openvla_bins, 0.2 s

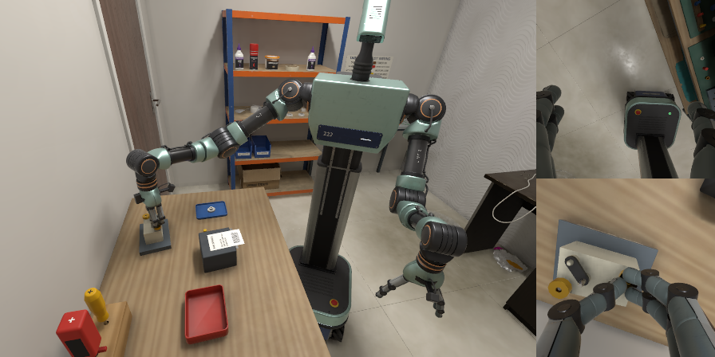R -393 152 911, -5 86 52, 67 41 -62, 0, tips 0 -8 145, 12 5 146, -12 6 146. L 387 337 715, -5 85 52, -96 -19 21, 126, tips 0 75 145, 12 -74 147, -12 -74 147. Base. Camera 724, 5 -85 -52

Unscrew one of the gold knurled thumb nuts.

128 128 127 132 54 83 0 128 128 128 128 128 128 128 129 128 128 128 128 128 128 128 255 128 128 128 128 128 128 128 128 128 128 128 128
